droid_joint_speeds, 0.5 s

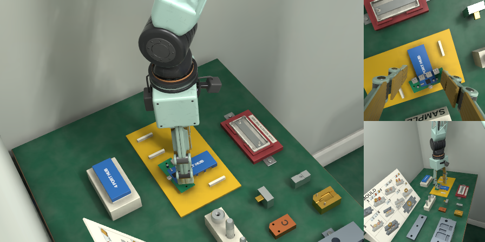R joints 46 45 113 0 22 -18, 524 -506 55, 0 0 -100, 46 89 0, 81. Torso joints 155. Camera 836 198 996, -28 -62 -73, -87 49 -8

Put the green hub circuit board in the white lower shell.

[0.02, -0.01, 0.03, 0.02, -0.03, -0.74, 0.54, 0.000]
